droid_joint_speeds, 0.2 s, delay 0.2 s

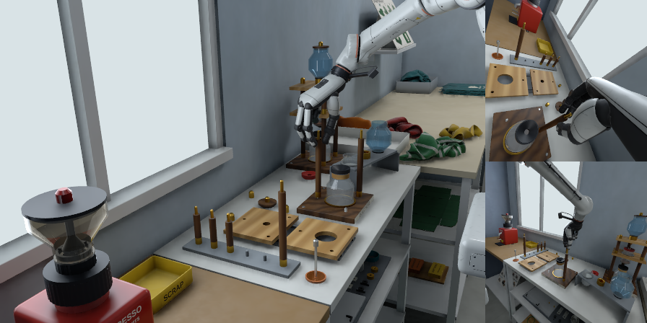R joints 30 24 94 23 70 -118, 627 -170 212, 2 -2 -100, 67 74 0, 22, tips 22 45 176, 34 88 178, 9 88 178, -14 57 94, -30 56 85. Torso joints 531. Base. Camera 121 1099 593, 50 -81 -31, -86 -51 -5

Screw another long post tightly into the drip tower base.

[-0.09, 0.43, -0.69, -0.75, 1.07, -1.16, 0.84, 0.000, 0.000, 0.000, 0.000, 0.000, 0.000, 0.000, 0.000, 0.000, 0.000, 0.000, 0.000, 0.000, 0.000, 0.000, 0.001, 0.000, 0.000, 0.00]
